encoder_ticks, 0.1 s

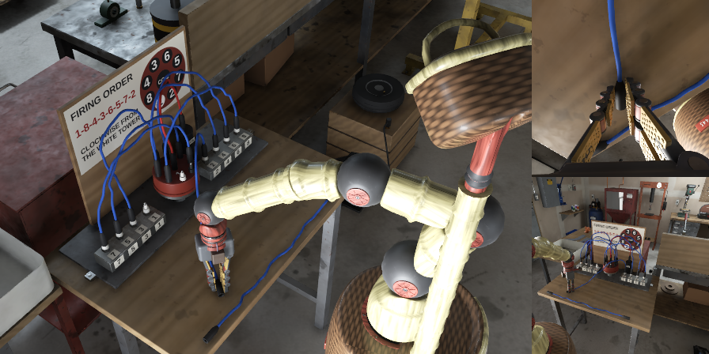R joints 2 -25 96 56 4 55 -129, 509 5 25, -3 6 -100, -82 -57 -1, 16. Torso joints 172. Base. Camera 52 937 1440, 23 -67 -70, -95 -32 0
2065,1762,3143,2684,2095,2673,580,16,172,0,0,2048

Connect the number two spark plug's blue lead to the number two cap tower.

2055,1748,3121,2691,2053,2695,604,0,172,0,0,2048
